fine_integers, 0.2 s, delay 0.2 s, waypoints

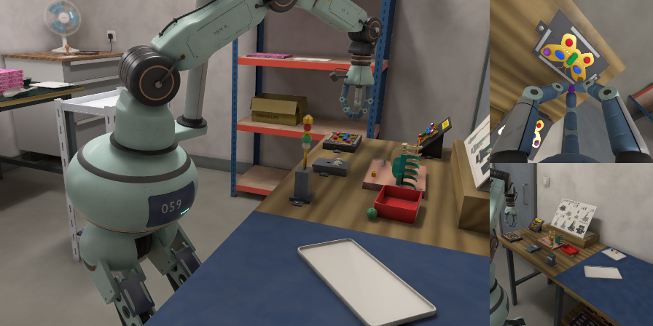R 211 597 900, 0 -1 -100, -48 88 -1, 10, tips 0 -13 147, 12 7 146, -11 6 147. Base. Camera 774 -633 1172, -60 73 -32, 77 64 2
21113,59688,90048,7825,-30366,171,1035,0,-1314,14655,1181,658,14636,-1135,607,14669,0,0,0

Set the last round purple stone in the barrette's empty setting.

19936,62163,86177,7968,-30373,-11,752,0,-1196,14558,971,602,14592,-938,469,14578,-38,-9,0
